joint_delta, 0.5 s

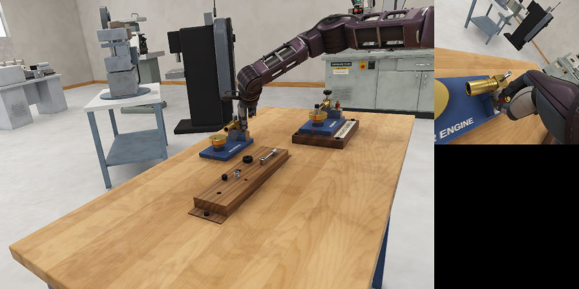R joints 94 46 -120 68 63 -76 112, 574 -418 68, 2 -3 -100, 19 -98 4, 5, tips 16 30 104, 20 48 106, 5 46 104, -8 36 47, -18 35 43. Torso joints 678. Camera 504 569 379, 16 -92 -35, -99 -13 -10

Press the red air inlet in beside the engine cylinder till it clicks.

R489496500487502510497495t503538476i494471482m499483490r500499500l501499501
